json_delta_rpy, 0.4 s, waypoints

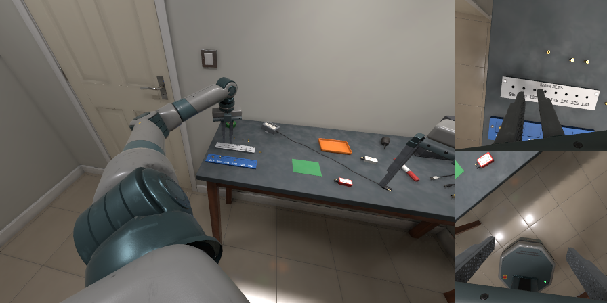R 575 40 251, 0 0 -100, 0 -100 0, 128. L 495 686 52, 1 -1 -100, 88 -47 1, 22. Camera 101 75 583, 42 64 -64, 84 -54 0

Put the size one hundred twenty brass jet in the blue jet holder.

{"right": {"position": {"x": 0.2, "y": 0.5, "z": -0.1}, "rotation": {"roll": 0.1, "pitch": 0.0, "yaw": 0.0}}, "left": {"position": {"x": 68.5, "y": 42.8, "z": -13.4}, "rotation": {"roll": 0.5, "pitch": 0.0, "yaw": -10.0}}}
